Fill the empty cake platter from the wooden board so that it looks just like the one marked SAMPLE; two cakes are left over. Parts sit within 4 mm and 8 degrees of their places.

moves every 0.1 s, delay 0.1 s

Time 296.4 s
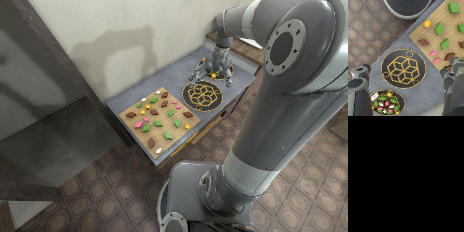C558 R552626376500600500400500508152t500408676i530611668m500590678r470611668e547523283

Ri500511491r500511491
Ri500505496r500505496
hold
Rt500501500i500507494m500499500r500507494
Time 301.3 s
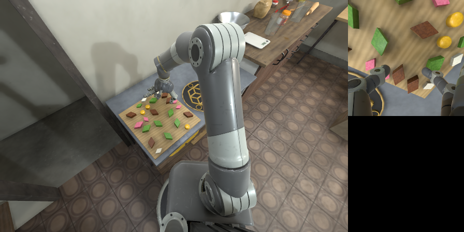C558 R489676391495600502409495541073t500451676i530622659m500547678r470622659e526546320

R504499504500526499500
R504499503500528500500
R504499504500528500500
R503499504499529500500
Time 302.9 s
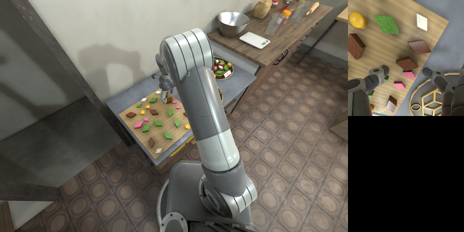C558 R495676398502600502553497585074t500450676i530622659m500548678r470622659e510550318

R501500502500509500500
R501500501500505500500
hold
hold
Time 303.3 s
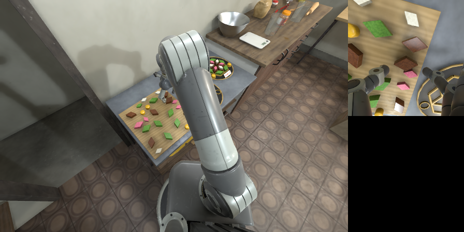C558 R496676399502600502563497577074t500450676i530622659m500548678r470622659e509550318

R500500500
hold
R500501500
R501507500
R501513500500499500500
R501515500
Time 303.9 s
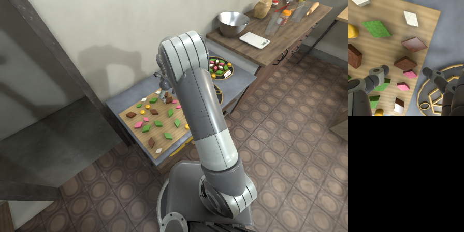C558 R496678399502600502563497578074t500450676i530622659m500548678r470622659e509552319

R501514500500499500500
R501510500e496505503
R500507500
hold
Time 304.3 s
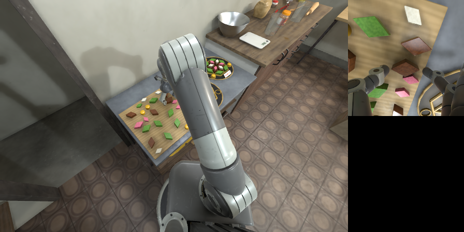C558 R496684399502600502562498579074t500450676i530622659m500548678r470622659e507554321

hold
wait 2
Rt500504500i500502498m500496500r500502498
Rt500505500m500495500
Rt500505500m500495500
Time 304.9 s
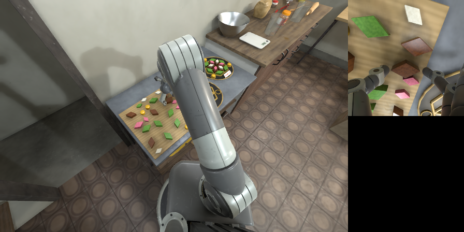C558 R496684399502600502562497579072t500452676i530622660m500546678r470622660e507554321

Rt500505500i500503497m500495500r500503497
Rt500505500m500495500
Rt500500501m500495500
Rt500502500i500502498r500503498
Ri500500499r500500499
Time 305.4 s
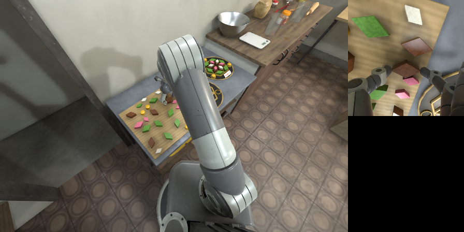C558 R496684399502600502562497579064t500455676i530621660m500542678r470621660e507554321

Rt500504499i500499500r500499501
R500495500i500499500r500495504
R501488500m500496499r500493505
R503479500r500496503
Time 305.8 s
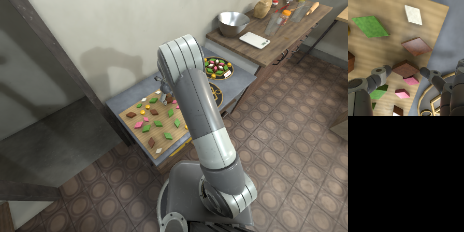C558 R496682399502600502562497579063t500456676i530614666m500542679r470619662e508553320

R508473501500499500500r500496503
R524474502500497500500
R542479504500494500500
R555485505500491500500
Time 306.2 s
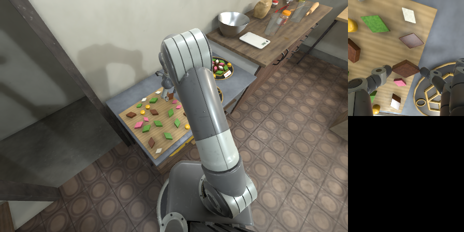C558 R504672400502600503559497581063t500456676i530613667m500542678r470614666e515547317

R561491506499489500500
R562498505499489500500
R562502506500489500500
R557506505500490500500
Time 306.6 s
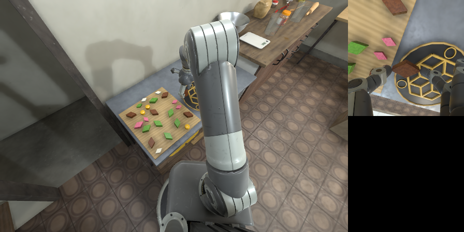C558 R531669402501600502545497589063t500456676i530613667m500542678r470613666e529544319

R550509504500492500500
R540512504500494499500
R528514503500496499500
R515515501
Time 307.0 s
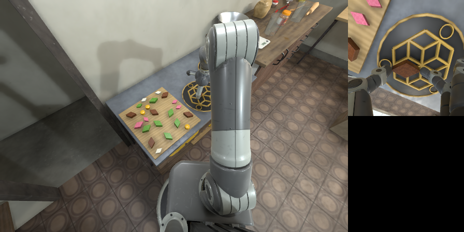C558 R551673403501600502534498594063t500456676i530613667m500542678r470613666e537547323

R505514500
R501510500
R500505500
R500502500
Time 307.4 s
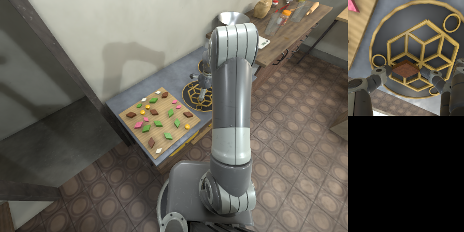C558 R554679403501600502533498594063t500456676i530613667m500542678r470613666e538549325

hold
hold
hold
R500505500500499501500
R499510500
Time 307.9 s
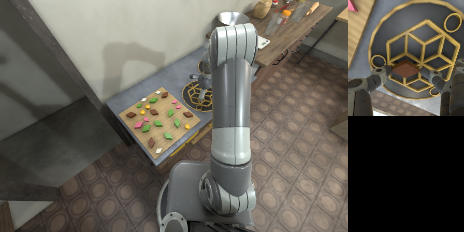C558 R553679404501600502533497594063t500456676i530613667m500542678r470613666e539549326

R499512500
R499511500
R500509500
R500506500
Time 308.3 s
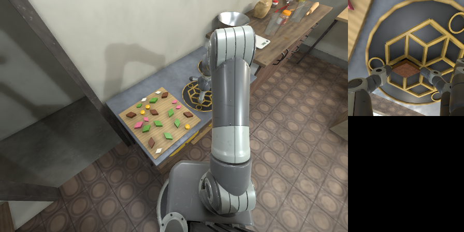C558 R553684404501600502532498595063t500456676i530613667m500542678r470613666e539552328

hold
R500500499
hold
hold
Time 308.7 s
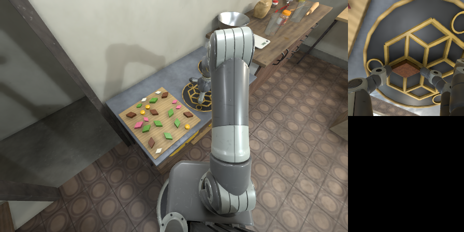C558 R553686403501600502532498595063t500456676i530613667m500542678r470613666e539552328

Rt500502500i500504497m500497500
R500501500t500501500i500502499m500499500
R500500500t500499500i500501500m500501500
R500498500t500498500m500502500
R500495500
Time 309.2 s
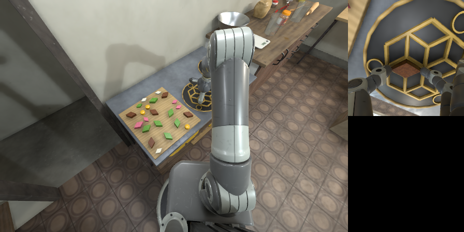C558 R553686403500600502532498595065t500455676i530614666m500543678r470613666e539552328

R500491500
R500487500i500503497r500503498
R500485500i500508494r500507495
R500487500i500510492r500508493
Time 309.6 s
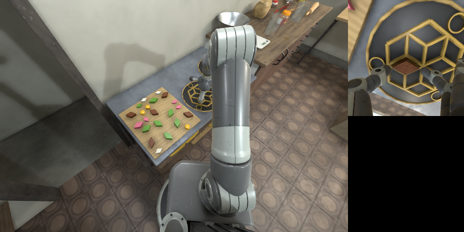C558 R553681403501600502532498595066t500454676i530612667m500544678r470615665e539549326

R500490500r500507494
Ri500507493r500504496
Ri500504496r500503497
Ri500503497r500503497
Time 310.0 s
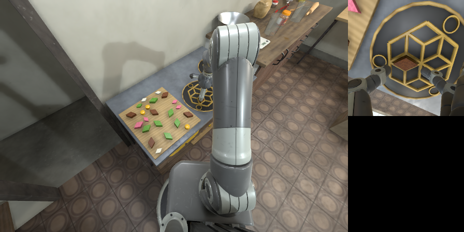C558 R553678403500600502532498595067t500454676i530621660m500544678r470620661e539548325

Ri500505496r500503497
R500499499t500504500m500496500r500506494
R498498496500499500500t500511500m500489500
R495497493500497500500t500503500i500499500m500496499r500505495
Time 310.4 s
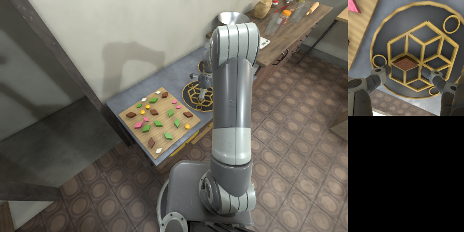C558 R553677403501600502532498595063t500456676i530624658m500542678r470618663e539548324

R490494487501495500500t500502500i500500499m500498500r500506494
R486493481501493500500t500501500i500501499m500499500
R481492473500488499500t500503500i500499501m500495500r500505496
R477493467500484499500i500501500m500497500r500506495
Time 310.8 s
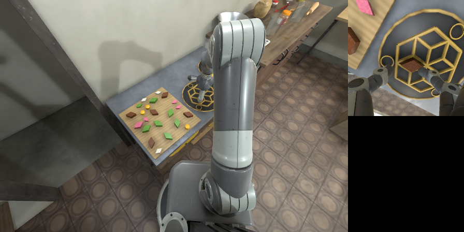C558 R548675396500600504523496597054t500460676i530625657m500537678r470619662e537542317

R473495463501481500500t500501500
R472497460500479500500t500503499i500497503m500496499r500501499
R474500463500481500500t500503500i500499500m500498500r500501498
R476503468500485500500i500499501m500496500r500500499
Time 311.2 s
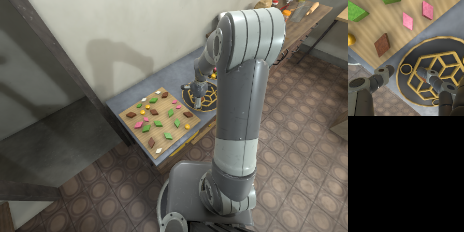C558 R536673380500600505493495600047t500463676i530623658m500533678r470623659e536533306

R482505475500489500500t500502500i500502498m500500501r500502498
R488506482500493500500t500502500i500499500m500496500r500500501
R492505489499496501500t500501500i500500499m500501500r500501499
R495504493499498501500i500504496
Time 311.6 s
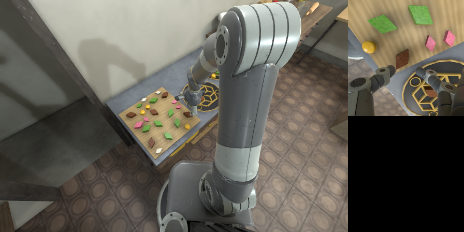C558 R528675370499600506477494597043t500465676i530621661m500531678r470624657e535531302

R498502497500499500500i500503497r500501499
hold
Ri500503497
Ri500503497
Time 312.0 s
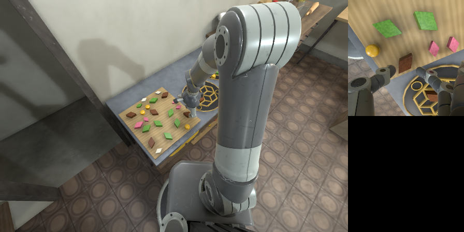C558 R527676369499600506476494597044t500465676i530618663m500533678r470625656e535531302

R500501500i500503497
R500507500
R500513500i500504497
R500515500i500505496
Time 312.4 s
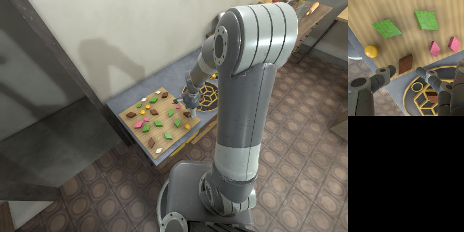C558 R527679369499600505476494597044t500465676i530616664m500533678r470625657e534533304

R500514500
R500511500500499500500i500505496
R500508500i500505496
hold
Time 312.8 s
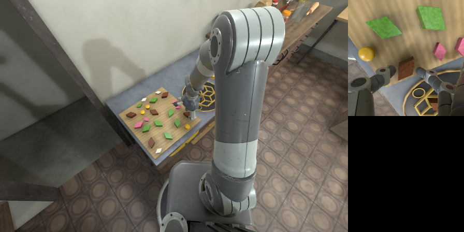C558 R527684369499600505475495597044t500465676i530623659m500533678r470625657e534535308

hold
Ri500502498
hold
Rt500504500i500502498m500496500
Rt500505500m500495500
Rm500495500
